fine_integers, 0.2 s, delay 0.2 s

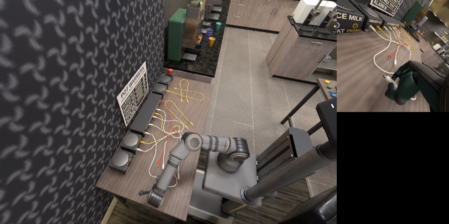R 427 235 862, 11 0 -99, 0 -100 0, 1, tips 14 29 90, 15 47 92, 5 38 52. Base. Camera 308 479 1850, 18 -62 -76, -95 -31 3
42703,23486,86207,31331,70,1702,79,1411,2916,8985,1537,4726,9195,499,3784,5246,0,0,0

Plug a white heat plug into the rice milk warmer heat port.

42805,23461,86171,31332,74,1686,0,1648,4415,8092,1912,3146,8147,496,3788,5240,9615,-2263,1
